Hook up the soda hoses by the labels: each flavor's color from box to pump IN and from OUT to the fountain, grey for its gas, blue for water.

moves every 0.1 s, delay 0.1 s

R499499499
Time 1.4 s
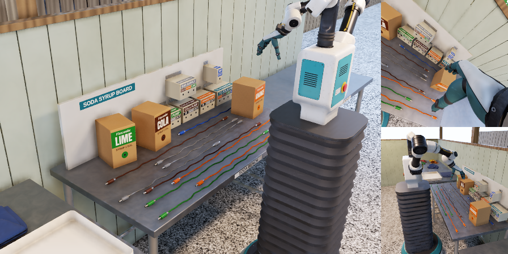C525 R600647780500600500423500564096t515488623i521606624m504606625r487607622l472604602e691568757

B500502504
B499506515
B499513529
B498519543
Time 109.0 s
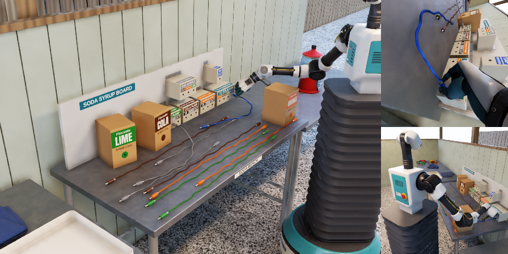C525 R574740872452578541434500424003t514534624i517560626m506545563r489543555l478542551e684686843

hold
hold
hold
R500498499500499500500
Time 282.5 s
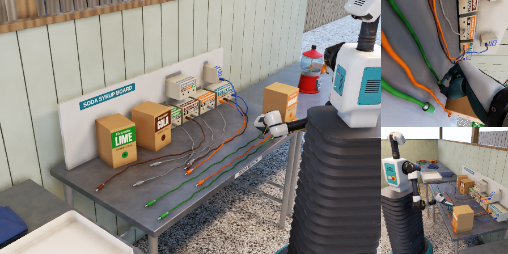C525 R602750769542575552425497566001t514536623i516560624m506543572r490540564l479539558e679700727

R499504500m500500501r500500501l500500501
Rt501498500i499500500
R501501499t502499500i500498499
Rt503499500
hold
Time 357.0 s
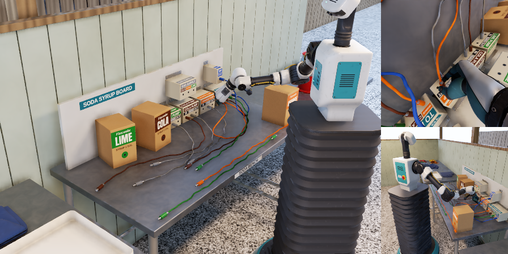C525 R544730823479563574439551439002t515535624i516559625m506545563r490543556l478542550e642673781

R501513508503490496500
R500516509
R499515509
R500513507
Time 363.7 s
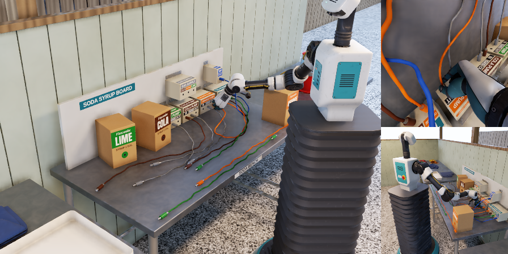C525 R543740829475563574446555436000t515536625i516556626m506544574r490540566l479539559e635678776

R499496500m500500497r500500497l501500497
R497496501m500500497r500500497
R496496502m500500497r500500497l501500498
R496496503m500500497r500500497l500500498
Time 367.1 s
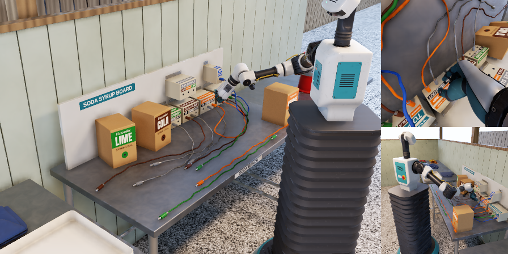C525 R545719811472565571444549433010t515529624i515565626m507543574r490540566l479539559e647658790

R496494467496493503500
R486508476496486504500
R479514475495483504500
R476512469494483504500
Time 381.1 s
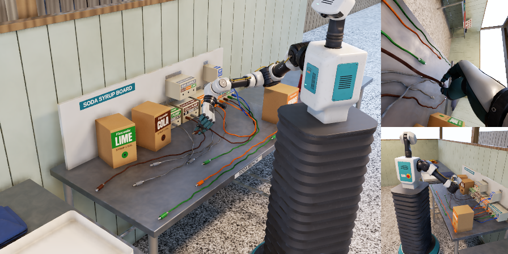C525 R514720717438575477534499406003t510534624i517558626m507546562r490543555l478542550e609672773

Rt505515496 B497498424
B497498427
Rt502515495l501499501 B496498430
B497498436
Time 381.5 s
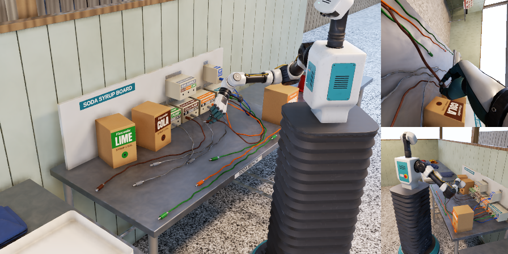C525 R531720744434575491512499401003t511533624i517558626m507546562r490543555l478542550e635672778

B497499444
R500499499 B498499454
B498499465
B499499477
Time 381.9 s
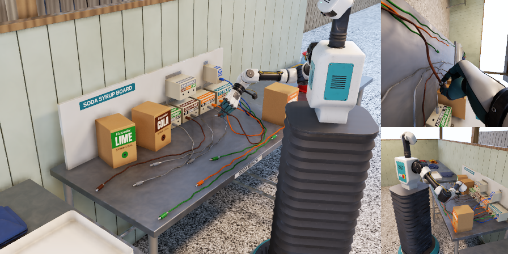C525 R545720760434575501497499400003t510533624i517558626m507546562r490544555l478542551e653672778

Rt502515496 B500500489
hold
hold
Rt502515495
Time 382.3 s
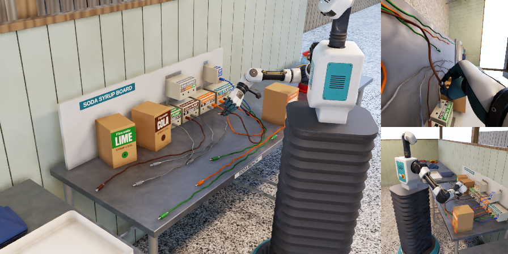C525 R546720762434575503495499400003t509534624i517558626m507546562r490544555l478542551e655672778

hold
hold
hold
R493500514500508500500
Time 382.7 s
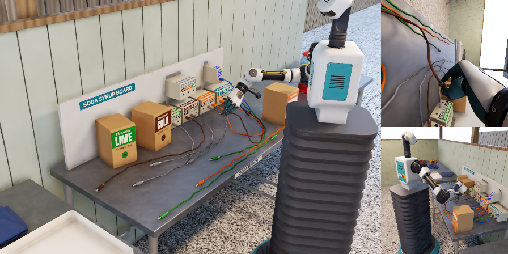C525 R546720762434575503495499400002t508534624i517558626m507546562r490544555l478542551e655672778

R486502528500516500500
R482504535501520500500
R481505534501520500500t504517494i502483493m500499501
R480507532501520500500t505520493i503480491
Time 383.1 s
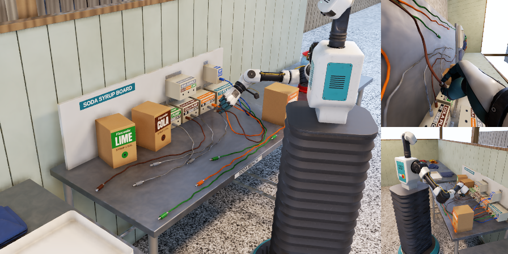C525 R541722774436575517473500404002t508534624i517558626m507546562r490544555l478542551e654673777

R478510530501519501500t505522492i504477490
R477515528501520501500t506525490i504475488
R477519525501519500500t508527489i503474487
R477523521501515500500t510528489i506472486
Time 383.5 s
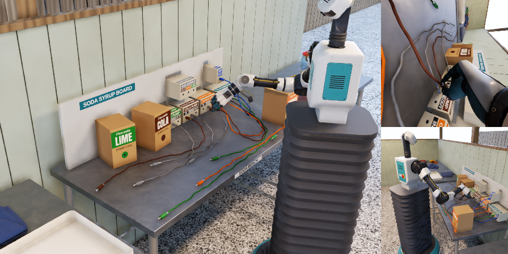C525 R530729790445575537444500417000t504536623i516557625m507545563r490544555l478542551e643685766

R477525518501511500500
R479521515t511528489i505472486
R483514513
R487507511
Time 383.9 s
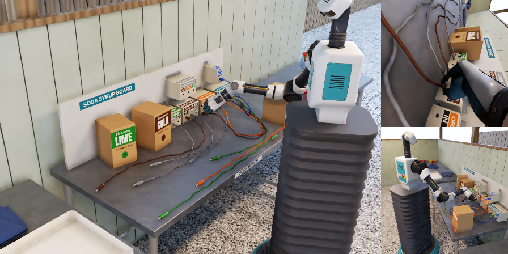C525 R522738797449574543437500423000t501536622i518553624m507545563r490544555l478542551e630688760

R490503507t515528489i503477488
R495500503500501500500t516521494i501485493m500501499
R499498500t517513499i500491497
hold
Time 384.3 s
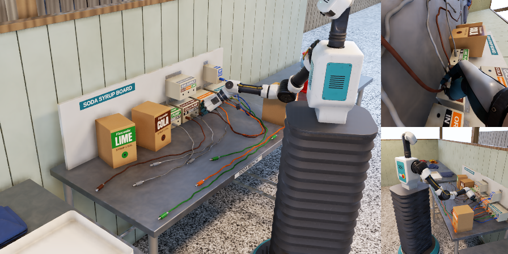C525 R519740800449575543436500423000t500536622i516554625m507545562r490544555l478542551e625687759

hold
Rt508516496
Rt503517495i503485494
hold
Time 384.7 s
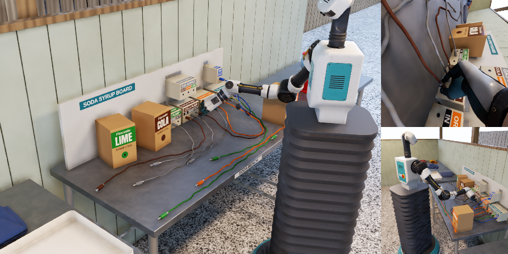C525 R519740800449575543436500423003t508533625i516557626m507546562r490544555l478542551e625687759

R502497499t502516495
hold
hold
hold
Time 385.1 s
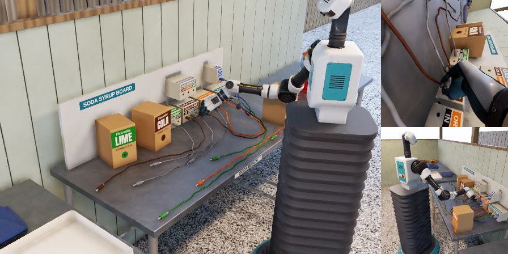C525 R519739800449575543436500423001t504534624i517556626m507546562r490544555l478542551e625687759

hold
R500499498500507500500
R499500498500515500500
R499501496500518500500t505516495i502484493m500499501
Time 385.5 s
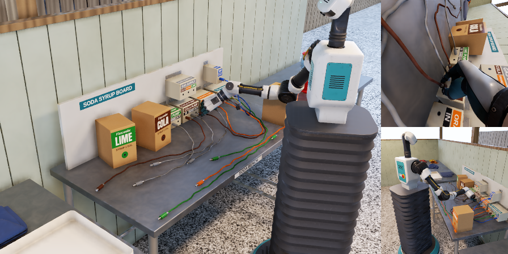C525 R519740800454575548428500430001t504535623i517556626m507546562r490544555l478542551e626690757

R499500497501517500500
R500498497501511500500
Rt506517495i501483493
Rt508513497i500488495
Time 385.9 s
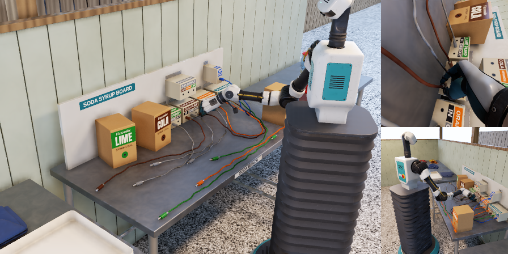C525 R519740799462575555418501443000t501536622i519554625m507545563r490544555l478542551e626693752

hold
hold
hold
hold
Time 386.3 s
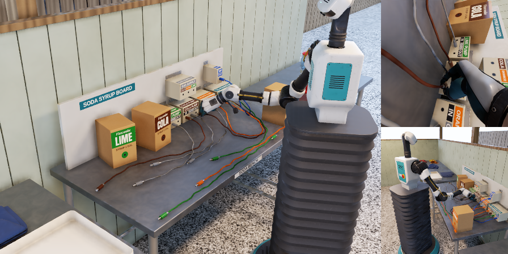C525 R519740799462574555418501443000t500536622i518555625m507545563r490544555l478542551e626693752

R497499498501499502500
R494500497
R494499498501499502500
R496498500
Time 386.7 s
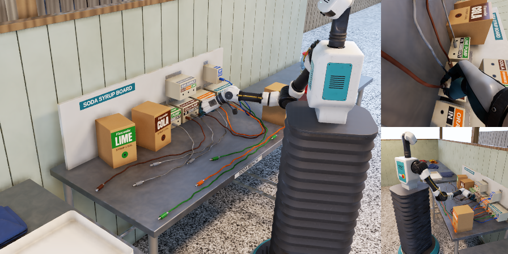C525 R517741799460573555418499442000t501536622i518555625m507545563r490544555l478542551e625693751

R498498502
R498498502
hold
R499497500
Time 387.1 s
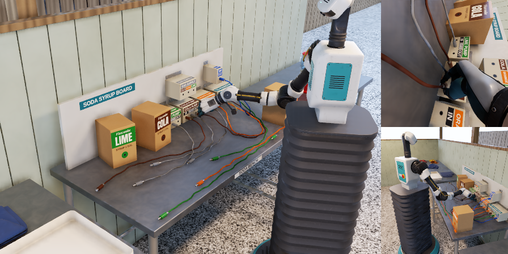C525 R516741800459573555419499442000t501536622i518555625m507545563r490544555l478542551e623692751

hold
R500498499
hold
hold
R501498501500492500500
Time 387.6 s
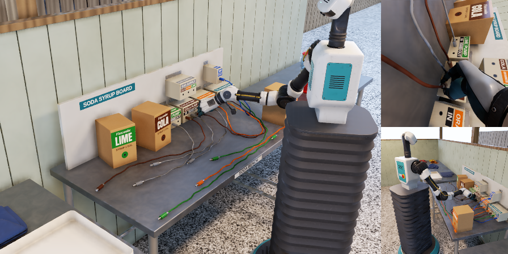C525 R516741800459573555419499442000t501536622i518555625m507545563r490544555l478542551e623692751

R502498502500484500500
R502497503500481500500t508514497i501485494
R501497503500481500500t508517495i502483492
R499496502500487500500t509520494i503480491
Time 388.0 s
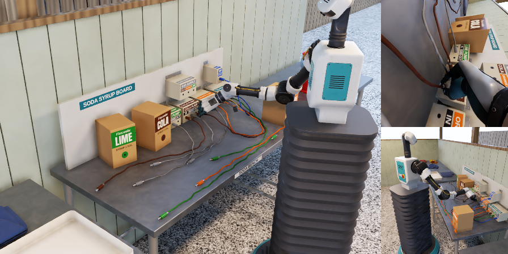C525 R516741801447573544436499423000t500535622i516554625m507545563r490544555l478542551e621687758

R498496502500493500500t510524492i504478489
R497497501500497500500t511521493i503481491
R498498501500498500500t518514498i501491496m500501499
R499498500i500492497
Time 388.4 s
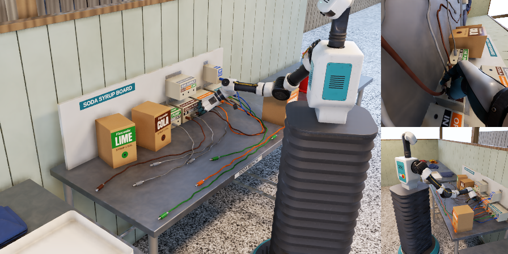C525 R514740802444573540441499419000t496540620i518550623m507545563r490544555l478542551e617684760

hold
Rt518513498i501490496
Rt517517496i502487494
Rt517520494i502484492
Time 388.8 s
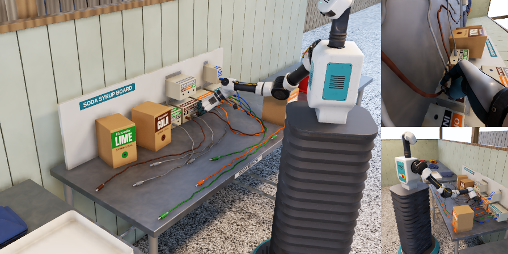C525 R514740802444573540442499419000t499538622i519551624m507546562r490544555l478542551e617684760

Rt517523493i502481490
Rt518526490i502477487m500499501
R503498498t519527490i503476487
R506498496t520524491i503478488
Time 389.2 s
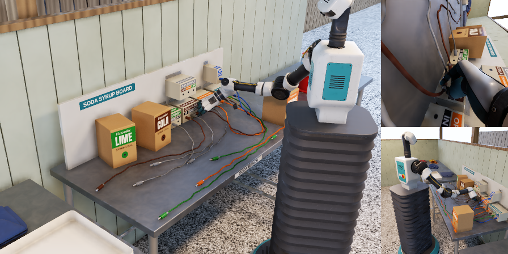C525 R514740802444573540442499419000t495543619i518548623m507545563r490544555l478542551e618684760

R509498494t521514497i502488494m500500499
R510497494t521504503i500499500
R510497494t510498503
R509497494t508502501i499504503
